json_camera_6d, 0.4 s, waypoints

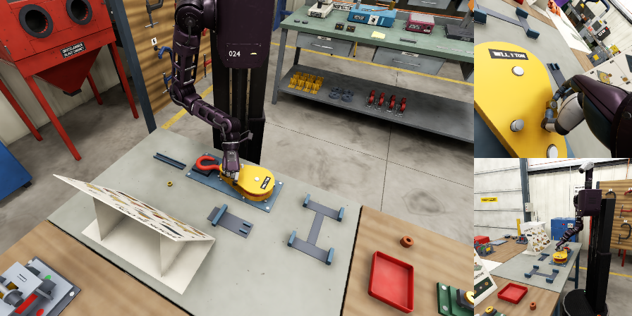R -9 75 951, -2 70 71, 7 71 -70, 11, tips 16 23 90, 14 55 92, 6 38 52, -9 36 47, -18 35 43. Base. Camera 787, 2 -71 -71
{"arm": {"position": [-0.009, 0.075, 0.951], "rotation": [0.997, -0.039, 0.064, 0.073, 0.708, -0.702], "gripper": 0.011, "thumb": [0.016, 0.023, 0.090], "index": [0.014, 0.055, 0.092], "middle": [0.006, 0.038, 0.052], "ring": [-0.009, 0.036, 0.047], "little": [-0.018, 0.035, 0.043]}, "base": [0.000, 0.000, 0.000]}

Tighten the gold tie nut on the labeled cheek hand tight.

{"arm": {"position": [-0.007, 0.074, 0.951], "rotation": [0.647, -0.531, 0.547, 0.762, 0.467, -0.448], "gripper": 0.016, "thumb": [0.015, 0.019, 0.090], "index": [0.014, 0.059, 0.091], "middle": [0.006, 0.037, 0.060], "ring": [-0.009, 0.034, 0.051], "little": [-0.018, 0.033, 0.047]}, "base": [0.000, 0.000, 0.000]}
